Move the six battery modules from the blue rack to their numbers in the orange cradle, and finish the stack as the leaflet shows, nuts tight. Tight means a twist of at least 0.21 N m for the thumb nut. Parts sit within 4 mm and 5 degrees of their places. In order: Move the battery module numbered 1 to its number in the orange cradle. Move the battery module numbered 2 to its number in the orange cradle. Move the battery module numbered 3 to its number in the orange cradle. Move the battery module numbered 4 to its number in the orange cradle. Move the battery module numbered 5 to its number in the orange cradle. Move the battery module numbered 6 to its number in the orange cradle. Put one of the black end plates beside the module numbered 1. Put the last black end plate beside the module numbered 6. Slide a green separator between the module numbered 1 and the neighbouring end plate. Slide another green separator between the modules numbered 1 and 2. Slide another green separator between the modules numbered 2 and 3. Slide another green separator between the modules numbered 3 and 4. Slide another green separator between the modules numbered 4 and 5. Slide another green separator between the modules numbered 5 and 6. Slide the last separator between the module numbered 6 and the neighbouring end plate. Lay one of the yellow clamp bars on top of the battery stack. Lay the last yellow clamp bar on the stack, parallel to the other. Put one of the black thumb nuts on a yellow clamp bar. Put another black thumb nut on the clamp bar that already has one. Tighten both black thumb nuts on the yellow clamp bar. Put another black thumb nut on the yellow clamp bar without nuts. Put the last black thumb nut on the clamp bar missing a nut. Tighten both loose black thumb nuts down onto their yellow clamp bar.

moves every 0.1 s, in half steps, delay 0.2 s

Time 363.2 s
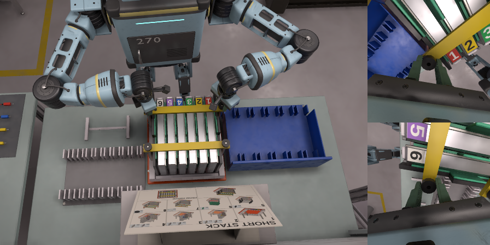C569 R469781372501600499525499403031e392732367 L545780377502600500453500588029e612729413

R500500500501610498500 L497502496500612500500
R500500500500610500500 L497502496500612500500
R500500500500612500500e500504500 L497502496500614500500e499494497
R500500500500610500500 L497502496502612501500
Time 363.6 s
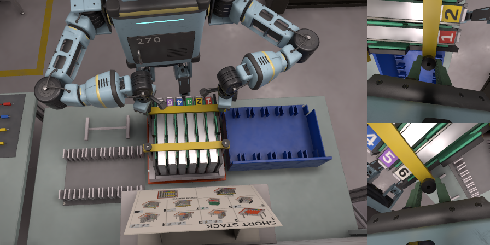C569 R469781372501600499447500415031e392735367 L545780377502600500532499595029e612728413

R500500500500610500500 L497502496502612501500
R500500500500610500500 L497502496500612500500
R500500500500610500500 L497502496499612502500
R500500500500610500500 L497502496499612502500e499494497
